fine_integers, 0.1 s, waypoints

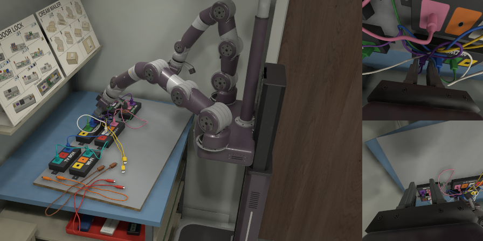R 336 -260 208, 25 -2 -97, 8 100 0, 36. L 657 -88 84, 53 -6 -85, 10 99 0, 24. Base. Camera -18 1512 1074, 14 -85 -51, -98 -19 6
33603,-25972,20760,1199,28865,-211,3570,65653,-8774,8414,1301,25761,-445,2361,0,0,0

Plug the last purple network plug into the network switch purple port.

33533,-25984,20732,1021,28833,-197,3570,64627,-8724,10521,1327,26057,-313,2371,23,-9,-4
